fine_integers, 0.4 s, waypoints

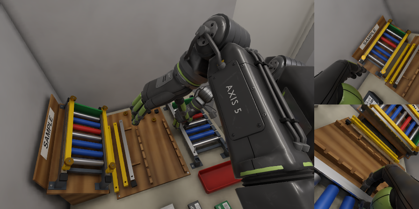R 402 -191 58, 9 -2 -100, 91 41 7, 12, tips 15 33 124, 24 60 125, 6 60 125, -11 43 56, -22 41 51. L 455 90 460, 0 0 -100, -100 0 0, 96, tips 15 12 123, 21 -106 124, 4 -106 125, -13 -107 122, -28 -104 102. Base. Camera 408 379 782, 14 -70 -70, -99 -13 -6
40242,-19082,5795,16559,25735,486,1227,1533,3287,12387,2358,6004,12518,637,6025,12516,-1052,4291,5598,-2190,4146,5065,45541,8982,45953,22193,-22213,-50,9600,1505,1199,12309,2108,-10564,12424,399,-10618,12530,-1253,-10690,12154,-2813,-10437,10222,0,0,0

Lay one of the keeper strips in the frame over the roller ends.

40291,-19111,5273,16559,25718,489,0,1682,4587,11937,2308,5402,12318,588,5377,12217,-1075,4318,5589,-2108,4064,5107,45519,8986,45961,22190,-22211,-67,9600,1505,1199,12309,2109,-10564,12424,399,-10618,12530,-1253,-10690,12154,-2813,-10437,10222,5,-14,3
